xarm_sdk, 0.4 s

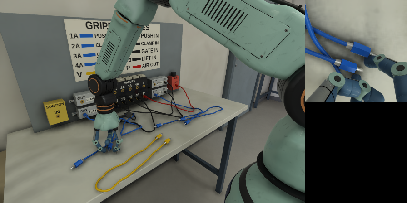R 463 195 16, -7 4 -100, -79 60 8, 33, tips 0 28 102, 20 11 146, -19 11 147. Base. Camera -42 385 413, 72 -58 -37, -63 -78 -1
arm.set_servo_cartesian([463.0, 195.4, 15.9, 175.6, -0.4, -127.1])
arm.set_gripper_position(196)
arm.move_thumb(0.0, 28.2, 102.5)
arm.move_index(19.5, 11.2, 146.4)
arm.move_middle(-19.3, 11.2, 146.8)
base.move(0.0, 0.0, 0.0)

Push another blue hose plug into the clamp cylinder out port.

arm.set_servo_cartesian([480.0, 188.4, 14.8, 175.5, -0.4, -127.1])
arm.set_gripper_position(195)
arm.move_thumb(0.0, 28.3, 102.7)
arm.move_index(19.7, 11.2, 146.3)
arm.move_middle(-19.2, 11.2, 146.7)
base.move(0.1, 0.0, 0.0)
